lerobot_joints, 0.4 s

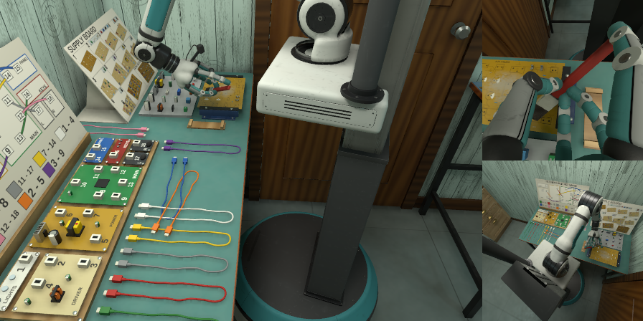R joints 2 54 99 -22 78 -42, 407 -104 888, -73 -34 -60, 26 67 -69, 9, tips 0 -14 145, 89 -29 145, 10 8 145, -4 11 145, -89 -29 145. Torso joints 742. Base. Camera -31 914 1461, 24 -74 -62, -95 -32 1
{"j1.pos": 2.2, "j2.pos": 54.4, "j3.pos": 98.7, "j4.pos": -21.9, "j5.pos": 77.7, "j6.pos": -42.3, "grip.pos": 6, "thumb_x.pos": 0.0, "thumb_y.pos": -13.9, "thumb_z.pos": 144.9, "index_x.pos": 89.3, "index_y.pos": -29.2, "index_z.pos": 144.6, "middle_x.pos": 10.4, "middle_y.pos": 7.8, "middle_z.pos": 144.9, "ring_x.pos": -3.8, "ring_y.pos": 10.5, "ring_z.pos": 145.3, "little_x.pos": -89.2, "little_y.pos": -28.8, "little_z.pos": 144.9, "t1.pos": 741.5, "forward.pos": 0.0, "left.pos": 0.0, "turn_left.pos": 0.0}

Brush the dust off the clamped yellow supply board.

{"j1.pos": -4.4, "j2.pos": 51.9, "j3.pos": 104.5, "j4.pos": -16.7, "j5.pos": 75.4, "j6.pos": -38.4, "grip.pos": 10, "thumb_x.pos": 2.0, "thumb_y.pos": 17.1, "thumb_z.pos": 119.4, "index_x.pos": 89.0, "index_y.pos": -29.0, "index_z.pos": 144.8, "middle_x.pos": 1.0, "middle_y.pos": -18.5, "middle_z.pos": 124.9, "ring_x.pos": -8.1, "ring_y.pos": -10.6, "ring_z.pos": 135.3, "little_x.pos": -89.8, "little_y.pos": -29.4, "little_z.pos": 145.1, "t1.pos": 741.5, "forward.pos": 0.0, "left.pos": 0.0, "turn_left.pos": 0.0}
